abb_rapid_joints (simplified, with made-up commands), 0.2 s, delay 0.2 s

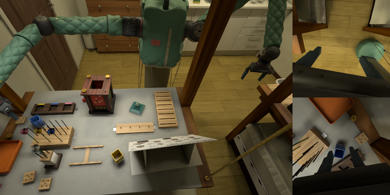R joints 112 71 -124 71 -79 81 14, 763 -808 177, 0 1 -100, -30 -95 0, 46. L joints 33 136 -63 135 107 -51 3, 289 657 206, 0 0 -100, 0 -100 0, 110. Torso joints 652. Base. Camera 1149 -37 937, -63 -3 -78, -10 99 3
T_ROB_R: MoveAbsJ [112.5,70.9,-123.7,70.7,-78.8,80.8,13.9], v10, fine, tool0;
T_ROB_R: g_MoveTo 45.6;
T_ROB_L: MoveAbsJ [32.9,135.9,-63.4,135.1,106.8,-51.1,3.1], v10, fine, tool0;
T_ROB_L: g_MoveTo 110.0;
Set_torso [652.4];
Set_base [0.0,0.0,0.0];

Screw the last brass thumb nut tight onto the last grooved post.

T_ROB_R: MoveAbsJ [100.7,63.4,-120.9,50.7,-72.4,76.7,-15.4], v400, fine, tool0;
T_ROB_L: MoveAbsJ [32.9,135.9,-63.4,135.1,106.9,-51.1,3.0], v10, fine, tool0;
Set_base [0.0,0.2,0.0];
